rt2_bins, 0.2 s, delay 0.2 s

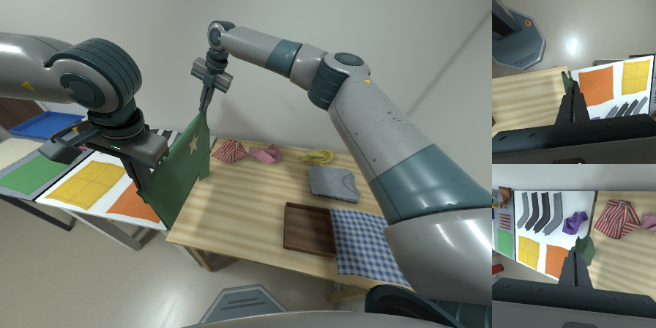R 763 94 332, 14 40 -91, -28 -86 -42, 4. L 402 215 334, 9 25 -96, 30 92 26, 4. Base. Camera 136 -7 661, 68 -8 -73, -11 -99 0

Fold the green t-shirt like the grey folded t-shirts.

0 123 112 118 128 128 128 247 122 112 117 128 128 128 247 128 128 128
